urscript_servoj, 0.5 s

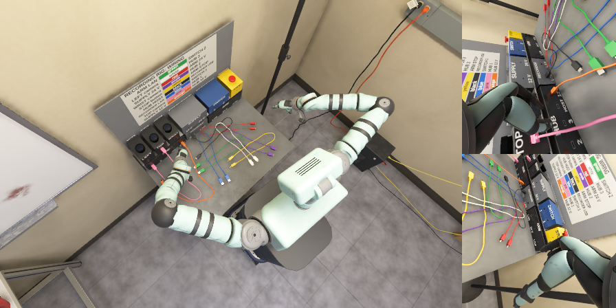R joints 113 105 -118 131 79 -42 31, 431 -332 200, 15 -21 -97, 82 57 0, 61, tips 13 -11 103, 13 89 104, 5 37 63. L joints 115 66 -136 110 13 -23 74, 560 248 135, 49 30 -82, -51 86 1, 13, tips 13 -21 105, 12 -57 105, 5 -37 61. Torso joints 264. Base. Camera 108 336 1304, 24 -25 -94, -61 -79 6
servoj([1.9722, 1.8299, -2.0573, 2.2838, 1.3821, -0.7416, 0.5433]) # right
rq_move(62) # right
set_thumb([0.013, -0.011, 0.103]) # right
set_index([0.013, 0.089, 0.104]) # right
set_middle([0.005, 0.037, 0.063]) # right
servoj([2.0020, 1.1468, -2.3767, 1.9120, 0.2225, -0.3990, 1.2856]) # left
rq_move(213) # left
set_thumb([0.013, -0.021, 0.105]) # left
set_index([0.012, -0.057, 0.105]) # left
set_middle([0.005, -0.037, 0.061]) # left
set_torso([0.264])
set_base([0.000, 0.000, 0.0000])

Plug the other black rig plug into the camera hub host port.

servoj([1.9743, 1.8342, -2.0567, 2.2853, 1.3858, -0.7427, 0.5391]) # right
rq_move(63) # right
set_thumb([0.013, -0.010, 0.103]) # right
servoj([1.8277, 0.7765, -2.1261, 1.8413, 1.0045, -1.2721, 1.7055]) # left
set_thumb([0.013, -0.021, 0.104]) # left
set_index([0.013, -0.057, 0.105]) # left
set_middle([0.005, -0.037, 0.062]) # left
set_base([0.000, 0.000, 0.0001])
